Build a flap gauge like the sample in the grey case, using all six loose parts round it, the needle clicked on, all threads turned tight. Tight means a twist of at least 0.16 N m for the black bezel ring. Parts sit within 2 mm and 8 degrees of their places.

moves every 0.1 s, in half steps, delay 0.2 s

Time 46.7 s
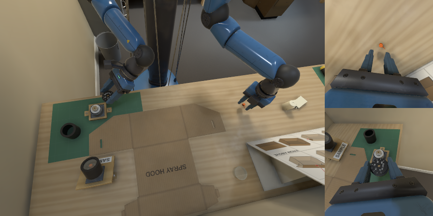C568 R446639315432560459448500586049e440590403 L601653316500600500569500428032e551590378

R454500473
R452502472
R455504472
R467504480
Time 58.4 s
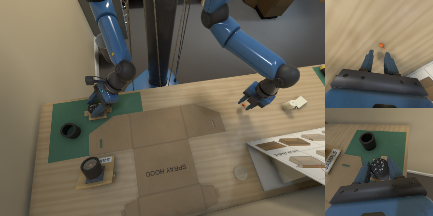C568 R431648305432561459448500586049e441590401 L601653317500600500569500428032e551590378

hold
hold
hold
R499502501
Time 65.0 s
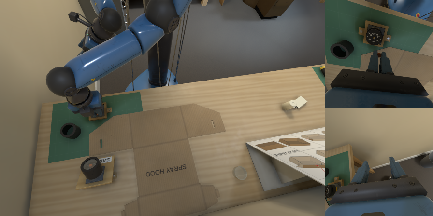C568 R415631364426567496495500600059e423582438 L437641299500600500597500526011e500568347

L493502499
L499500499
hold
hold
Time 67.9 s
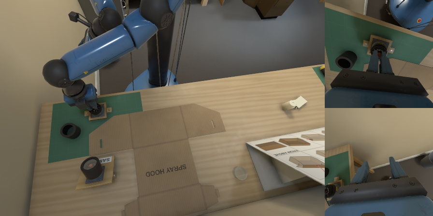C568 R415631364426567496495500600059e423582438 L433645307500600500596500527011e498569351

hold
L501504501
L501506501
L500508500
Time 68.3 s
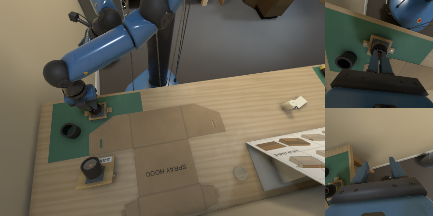C568 R415631364426567496495500600059e423582438 L433646307500600500596500527011e498569351

L500510500
L501512501
L501516501
L501518501501500499500
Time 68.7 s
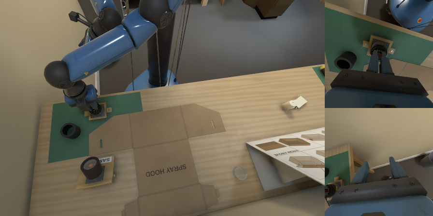C568 R415630364426567496495500600059e423581438 L433646307500600499596501527011e498568351

L504520501
hold
hold
L501512501
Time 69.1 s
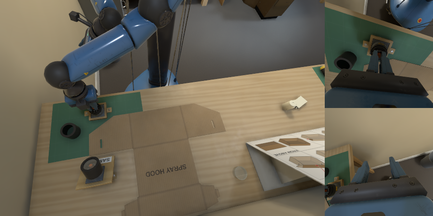C568 R415631365426567496495500600059e424581438 L433647307500600500596500527011e497568350

L501504501
L500498500
L500492500
hold
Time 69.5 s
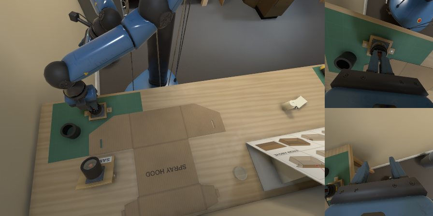C568 R415631364426567496495500600059e423582438 L433646307500600500596500527011e497568350

L501494501
hold
hold
hold
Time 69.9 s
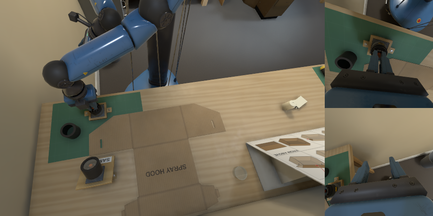C568 R415631364426567496495500600059e423582438 L433645307500600500596500527011e498569351

hold
L500504500
L500506500
hold
L500502500500500500510
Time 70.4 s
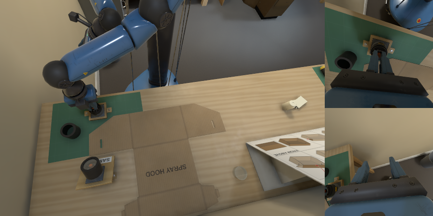C568 R415631364426567496495500600059e423582438 L433646307500600500596500527011e497568350

hold
hold
hold
hold
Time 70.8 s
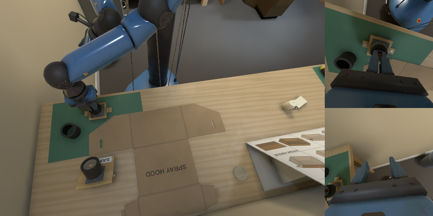C568 R415631364426567496495500600059e423582438 L433646307500600500596500527011e497568350

hold
R499500499500498500525 L501498501
R488506486504486498500 L501488501
R476510470508472497500 L504478498500498500540
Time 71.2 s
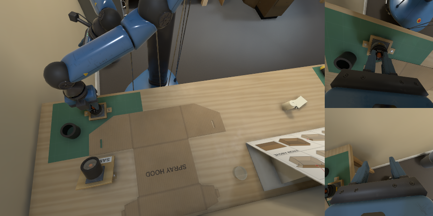C568 R415631364426567496494500600059e424581438 L433646307500600500596500527021e497568350

R470510447515458495500 L525474491497486500540
R468504426523444497500 L555474480492472500539
R480486407527436495500 L587484466486454500500
R496468397530436495500 L610494456482438502500
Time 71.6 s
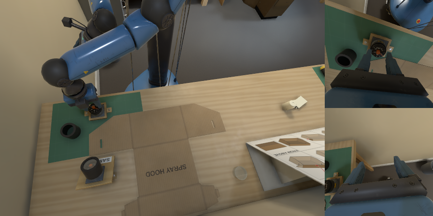C568 R408633353432571483464488593084e433582441 L439641305500600497593501538064e504573353

R505460392531442493500 L622502450477432503500
R508462392534448491500 L622506450478432506500
R510474394532460486500 L620506451478432509500
R510494396531472482500 L620506451478432509500
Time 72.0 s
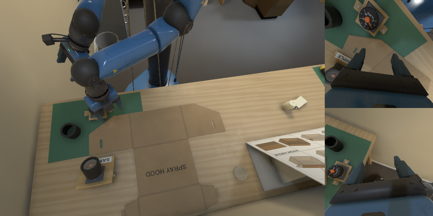C568 R409625330446580474428473564084e441587425 L464641295501598482564513576074e521583360

R511516398529482475500 L620506451476432513500
R511534401527490468500 L619504453476434516500
R511548406524500462500 L620504454477434519500
R513554413520508461500 L620504451475436521500
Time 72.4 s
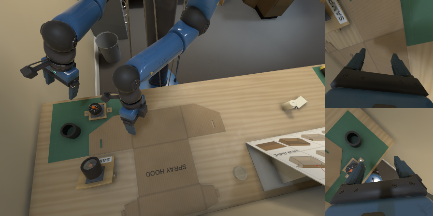C568 R411627310463591484416474547084e439590393 L487642286504595469523529593074e535588368

R513554427514510461500 L620504451475436523500
R511548442506512464500 L619504453472438526500
R507538463502510474500 L619504455473440529500
R504528481501506484500 L619502455474440530500
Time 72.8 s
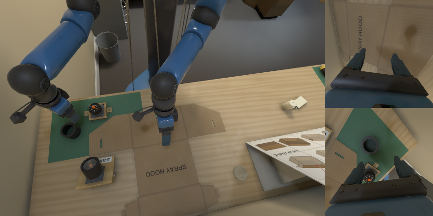C568 R413639292490600499413492548084e433583369 L514643275506589455471545585074e543590375

R503516494 L620502454473442532500
R501504499 L620502454473444535500
L620502454471446539500
L620502451470446541500
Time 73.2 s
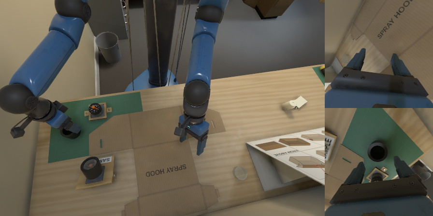C568 R414644288501600501414500551084e432582366 L543643264509580440424544548074e546590378

L620504451472448542500
L617504454473452543500
L604506460476458540500
L588510468480466533500
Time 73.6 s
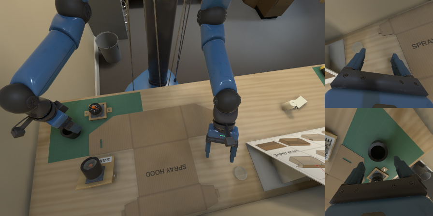C568 R414644288500600500414500551084e432582366 L569644253510569428402521506074e548589373

L562514478484476523500
L538514486490486513500
L517510494496494507500
L504502498499498501500
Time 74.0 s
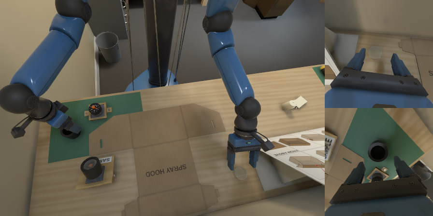C568 R414644288500600500414500551084e432582366 L583647248512562422401501486074e552588367

hold
hold
L500500500
hold
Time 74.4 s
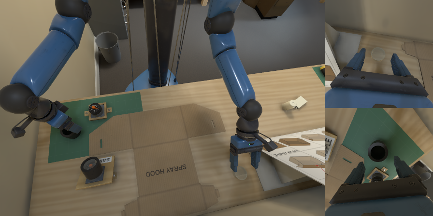C568 R414644288500600500414500551084e432582366 L584648248512562422401500485074e552588366

hold
L501508490
L502516480
L503520473
L503524470
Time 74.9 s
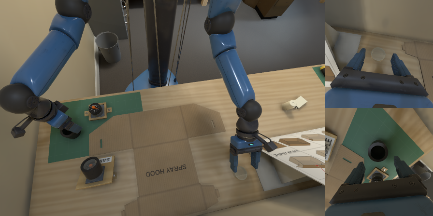C568 R414644288500600500414500551084e432582366 L584649247512562422401500485074e553588363

L504524476
L502522489
L501516496
L500510500
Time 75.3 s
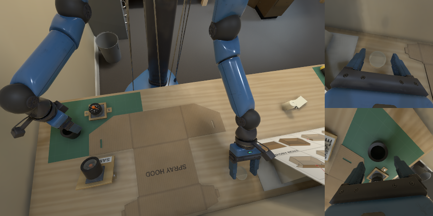C568 R414644288500600500414500551084e432582366 L585655241512562422401500485074e555585356

hold
R500500500
L501500501500500500460
L501500501500500500460
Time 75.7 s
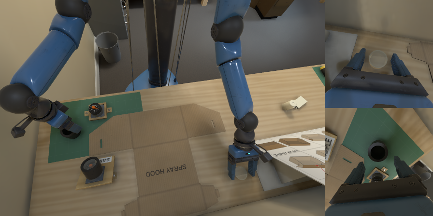C568 R414644288500600500414500551084e432582366 L585656241512562422401500485074e556585355

L500500500500500500460
L500498500500500500460
L500498500500500500460
L500500500500500500490
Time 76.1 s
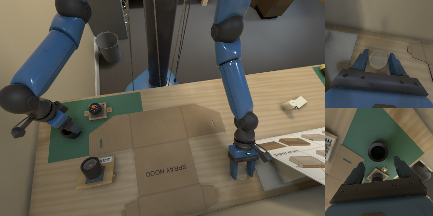C568 R414644288500600500414500551084e432582366 L585656241512562422401500485049e556585355

L500500500500500500490
L500498500500500500490
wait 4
L494480503
L485460508500502500500
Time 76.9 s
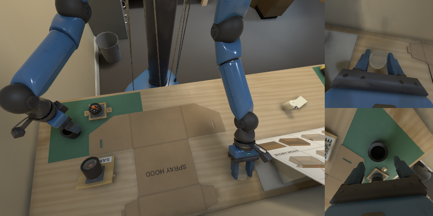C568 R414644288500600500414500551084e432582366 L585656241512562422401500485049e556585355

L460452522503510500500
L433452536506518500500
L407464547506524500500
L391478554506528500500
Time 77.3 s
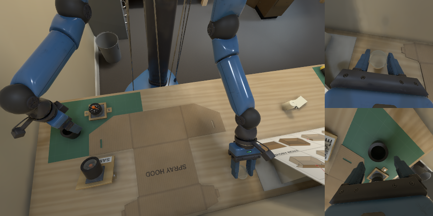C568 R414644288500600500414500551084e432582366 L579648244508563423401501490049e552588365

L386488557506530500500
L384494559506530500500
L384496559506530500500
L384496559504530501500
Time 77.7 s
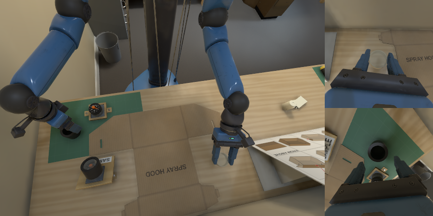C568 R414644288500600500414500551084e432582366 L552643258492567426401502513049e547590379

L384494559503532503500
L383494560501532501500
L383494560501530501500
L383494560503530503500
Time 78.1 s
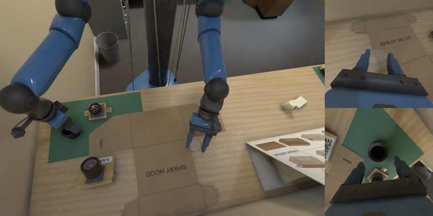C568 R414644288500600500414500551084e432582366 L530642269477569431405501532049e547590389

L384494561502532504500
L384494561500532503500
L384494561499530504500
L383494560499530504500
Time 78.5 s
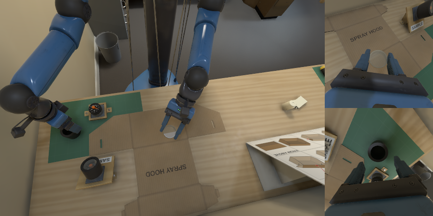C568 R414644288500600500414500551084e432582366 L505641282462569438415500552049e550589395

L383492560499530504500
L384492561497530506500
L383492563497532506500
L384492561496530504500
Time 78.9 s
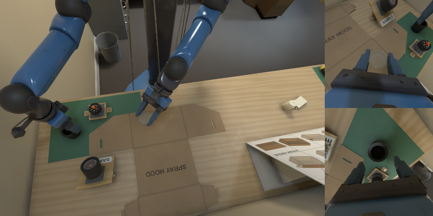C568 R414644288500600500414500551084e432582366 L480639295449568447428499569049e553589393

L397494557496526504500
L411496548496524507500
L426500540497520506500
L443502531499516504500
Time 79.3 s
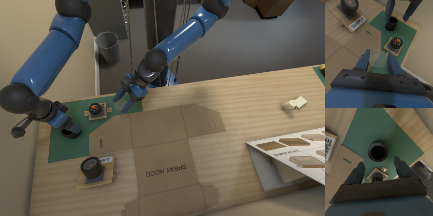C568 R414644288500600500414500551084e432582366 L455638309435564458445500584049e551590388

L464506521499510501500
L479506511499504501500
L490502505
hold
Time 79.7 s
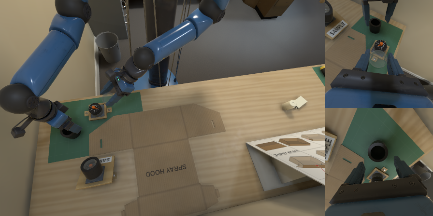C568 R414644288500600500414500551084e432582366 L446639313432562462452500588049e548590385

hold
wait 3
L489500495
L476500488
L465500481
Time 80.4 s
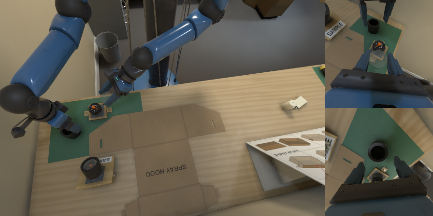C568 R414644288500600500414500551084e432582366 L445639314431562462452500588049e547590384

L458500477
L455502474
L458502477
L470502485
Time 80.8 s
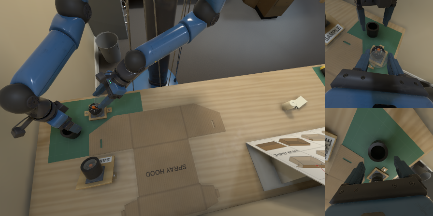C568 R414644288500600500414500551084e432582366 L437639309431562462452500588049e539590378

L481506491
L493510496
L497512500
L500512500
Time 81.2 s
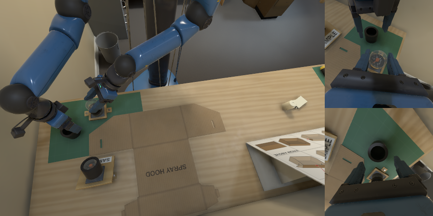C568 R414644288500600500414500551084e432582366 L431641306431562462452500588049e535589375

L500508500
L500506500
hold
hold
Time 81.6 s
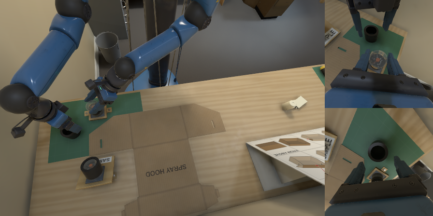C568 R414644288500600500414500551084e432582366 L431643306431562462452500588049e534589374

hold
hold
hold
L503500500
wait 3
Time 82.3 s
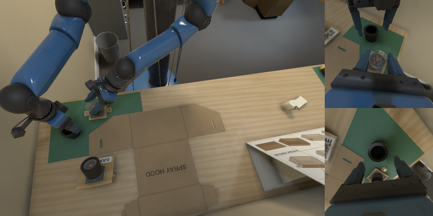C568 R414644288500600500414500551084e432582366 L431643306431562462452500588049e534589375

L499500501499500501500
L499500501500500503500
hold
hold
L500500500
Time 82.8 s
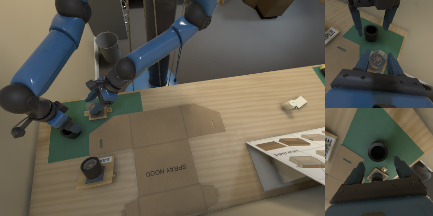C568 R414644288500600500414500551084e432582366 L431643306430561462452499588049e534589375

L500502500
L500504500
L500506500
hold
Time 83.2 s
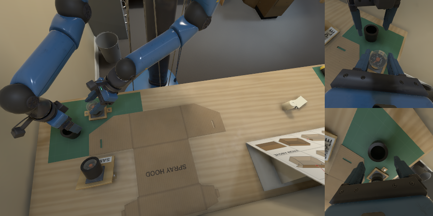C568 R414644288500600500414500551084e432582366 L431644306430561462452499588049e534589374

hold
hold
L500502500
L500506500
hold
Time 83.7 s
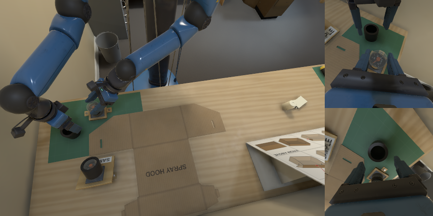C568 R414644288500600500414500551084e432582366 L431645306430561462452499588049e534589374

hold
hold
L501500501500500500510
hold
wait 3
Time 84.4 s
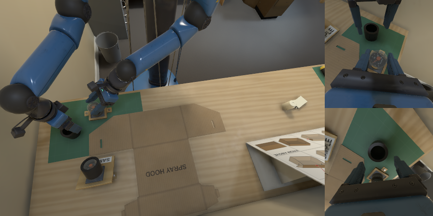C568 R414644288500600500414500551084e432582366 L431645306430561462452499588050e534589374

hold
R497504497 L499496501
R493516490 L499488501
R490526485 L500480500
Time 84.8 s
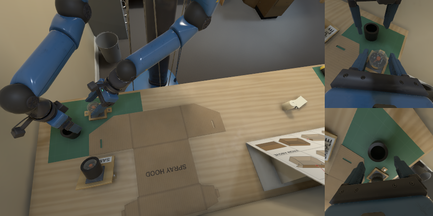C568 R414645288500600500414500551084e432581365 L431645306430561462452499588059e534589374

R487532482 L501476499
R487530482 L509468505
R493528490 L523460516
R498520496 L548462534
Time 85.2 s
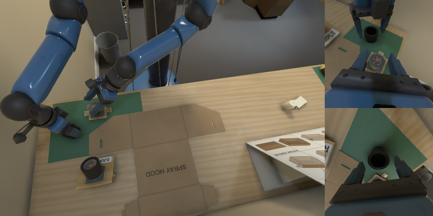C568 R411651284500600501414500551084e430579360 L432640306430561462452499588059e536589376

R500512500499502501500 L575472552
R501504501499502501460 L591482564
R501500501500500500460 L598484568499502501500
R501500499500500500460 L590486562
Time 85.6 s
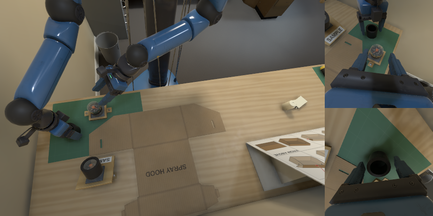C568 R411655283500600500415500552083e430578359 L449633319430561462452500588059e551590387

R500500500500500500460 L577488553
R500500500500500500460 L559492539
R499500499500500500490 L542496528
R499500499500500500490 L523498519
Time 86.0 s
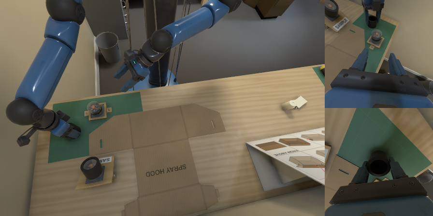C568 R411655283500600500415500552058e430578359 L464630329430560462452500588059e567586400

R500500500500500500490
L501500501
hold
hold
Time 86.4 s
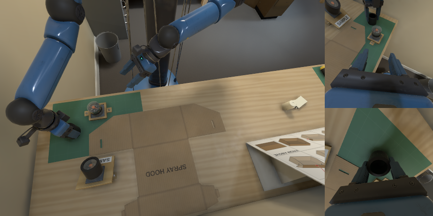C568 R411655283500600500415500552058e430578359 L467630331430560462453500588059e570585403

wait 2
R500480503
R503458506
R512438517
R525428532
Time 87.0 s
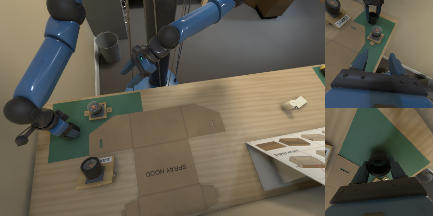C568 R411650284500600500415500552058e430579361 L467630331430561462453500588059e570585403

R544432552500498500500
R560444573500496500500
R570454583501492499500
R572464584501488499500
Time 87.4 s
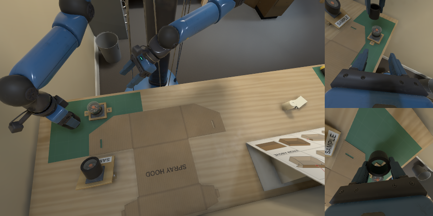C568 R420636295500600499414500551058e435585373 L467630331430560462453500588059e570585403

R565484580503486500500
R553502572503484500500
R539516558501486499500
R527524544501488499500
